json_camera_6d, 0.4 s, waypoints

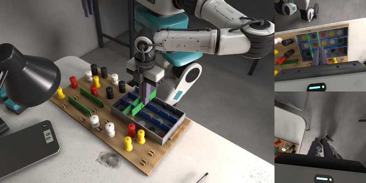R -261 -423 1126, 1 73 68, 46 -61 64, 24. L 28 34 804, 1 73 68, 77 43 -47, 2. Base. Camera 669, -1 -73 -68
{"right": {"position": [-0.261, -0.423, 1.126], "rotation": [-0.885, -0.310, 0.346, 0.465, -0.610, 0.642], "gripper": 0.024}, "left": {"position": [0.028, 0.034, 0.804], "rotation": [0.639, -0.532, 0.555, 0.769, 0.430, -0.473], "gripper": 0.002}, "base": [0.000, 0.000, 0.000]}

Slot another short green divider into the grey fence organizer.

{"right": {"position": [-0.261, -0.423, 1.126], "rotation": [-0.885, -0.310, 0.346, 0.465, -0.610, 0.642], "gripper": 0.024}, "left": {"position": [0.028, 0.053, 0.823], "rotation": [0.639, -0.532, 0.555, 0.769, 0.430, -0.473], "gripper": 0.000}, "base": [0.000, 0.000, 0.000]}
